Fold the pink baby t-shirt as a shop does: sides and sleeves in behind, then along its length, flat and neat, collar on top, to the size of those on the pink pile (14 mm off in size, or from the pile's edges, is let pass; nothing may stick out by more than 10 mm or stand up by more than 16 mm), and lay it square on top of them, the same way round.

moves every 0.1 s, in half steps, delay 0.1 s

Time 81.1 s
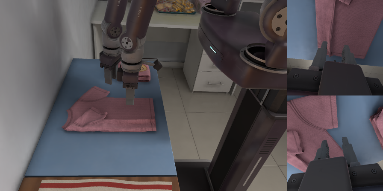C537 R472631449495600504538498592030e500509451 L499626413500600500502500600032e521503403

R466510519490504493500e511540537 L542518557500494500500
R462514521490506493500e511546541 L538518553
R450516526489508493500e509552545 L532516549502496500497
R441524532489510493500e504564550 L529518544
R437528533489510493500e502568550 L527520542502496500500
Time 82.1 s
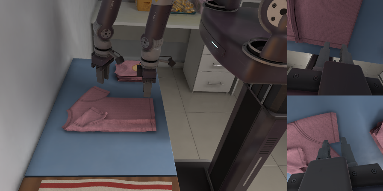C537 R464637454494600506544497590028e497517455 L513638436500600499496501600026e530515422

R463532513485508491500e501566538 L514520529e508524521
R463538513485510491500e501574538 L514520523502498500500e507522519
R461544513e499580538 L510516521500498500497
R469536510e501568536 L507512513500498500500
Re503552532 L504504506
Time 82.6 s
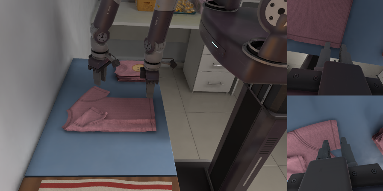C537 R461639456493600507546497589028e497520455 L516643443500600499494501600023e532520426

Re503554532
Re503554532
Re503554532
Re503554532
R477524506e503554532
Re503554532
Re503554532
Re503554532
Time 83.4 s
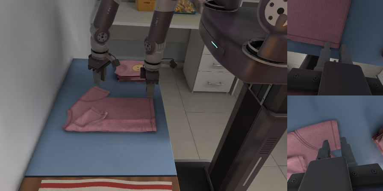C537 R461639455493600507546497589028e497520455 L516643443500600500494500600023e532520426

Re503554532 L502498498
Re503554532
Re503554532 L502498496
Re503554532
Re503554532 L502498496
Re503554532
Re503554532
Re503554532
Re503554532
R502498498500500500500
R500498500500500502500
R494498502502500504500
